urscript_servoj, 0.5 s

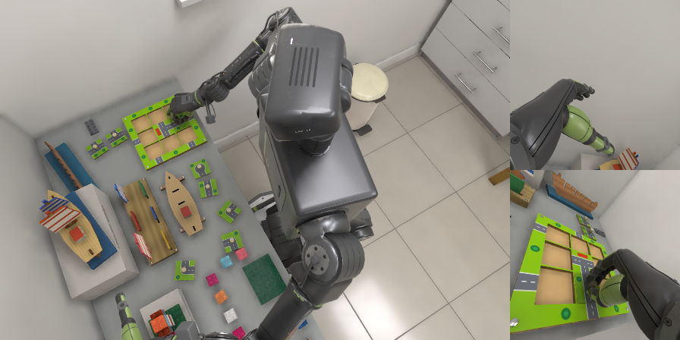R joints -53 57 13 121 -11 -31 74, 319 -427 34, 27 -7 -96, 94 -18 28, 6, tips 15 36 124, 24 56 125, 6 59 125, -10 42 56, -22 42 51. L joints 40 27 13 133 45 -85 75, 484 230 512, 59 -76 -28, -81 -53 -26, 96, tips 15 12 123, 21 -106 124, 4 -106 125, -13 -107 122, -28 -104 102. Torso joints 465. Base. Camera 217 274 1136, -10 -37 -93, -97 25 0
servoj([-0.9310, 0.9916, 0.2240, 2.1047, -0.1947, -0.5359, 1.2870]) # right
rq_move(238) # right
set_thumb([0.015, 0.036, 0.124]) # right
set_index([0.024, 0.056, 0.125]) # right
set_middle([0.006, 0.059, 0.125]) # right
set_ring([-0.010, 0.042, 0.056]) # right
set_little([-0.022, 0.042, 0.051]) # right
servoj([0.6923, 0.4795, 0.2207, 2.3162, 0.7786, -1.4749, 1.3118]) # left
rq_move(0) # left
set_thumb([0.015, 0.012, 0.123]) # left
set_index([0.021, -0.106, 0.124]) # left
set_middle([0.004, -0.106, 0.125]) # left
set_ring([-0.013, -0.107, 0.122]) # left
set_little([-0.028, -0.104, 0.102]) # left
set_torso([0.465])
set_base([0.000, 0.000, 0.0000])

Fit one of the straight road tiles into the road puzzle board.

servoj([-0.9670, 1.0080, 0.2654, 2.1319, -0.1708, -0.5487, 1.2850]) # right
rq_move(212) # right
set_thumb([0.015, 0.030, 0.124]) # right
set_index([0.025, 0.062, 0.126]) # right
set_middle([0.006, 0.064, 0.125]) # right
set_base([0.000, 0.000, 0.0002])
